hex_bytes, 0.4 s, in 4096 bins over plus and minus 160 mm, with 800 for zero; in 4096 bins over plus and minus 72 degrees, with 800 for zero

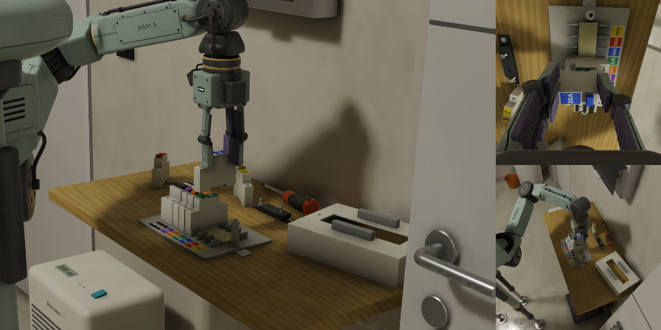R -35 397 1362, 1 100 0, -77 0 -63, 43. Base. Camera 543, 1 29 96, 100 -3 0

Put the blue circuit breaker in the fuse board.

89E8A2A85806801826BBE800800800
